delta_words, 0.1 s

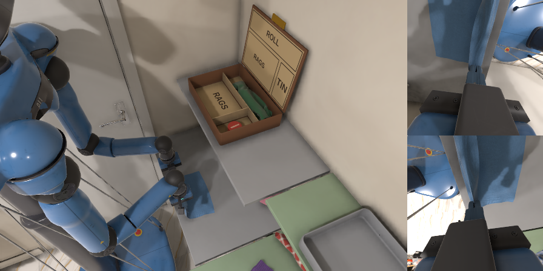R -147 1124 571, 5 100 2, 94 -5 34, 2. L -203 1117 737, 5 100 2, -94 6 -34, 2. Base. Camera 1196, -4 75 65, 100 5 0

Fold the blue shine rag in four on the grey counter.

R right 15 tipnear 1 cw 1 tipleft 1 open 3 L right 18 up 1 away 2 cw 1 tipleft 1 close 2 B500500500
